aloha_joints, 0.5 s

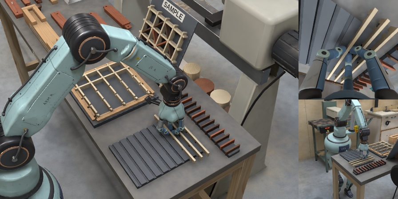R joints 8 29 100 1 42 -8, 482 -69 31, 0 -1 -100, 100 -1 0, 9, tips 0 -15 147, 9 6 147, -9 6 147. Torso joints 244. Base. Camera -65 -781 1092, 38 59 -71, 84 -55 -1
[0.133, 0.513, 1.744, 0.022, 0.728, -0.137, 0.06, 0.000, -0.015, 0.147, 0.009, 0.006, 0.147, -0.009, 0.006, 0.147, 0.244, 0.000, 0.000, 0.000]

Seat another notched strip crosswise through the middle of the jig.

[0.133, 0.492, 1.741, 0.021, 0.751, -0.137, 0.15, 0.000, 0.012, 0.129, -0.019, -0.011, 0.121, 0.018, -0.011, 0.122, 0.244, 0.000, 0.000, 0.000]
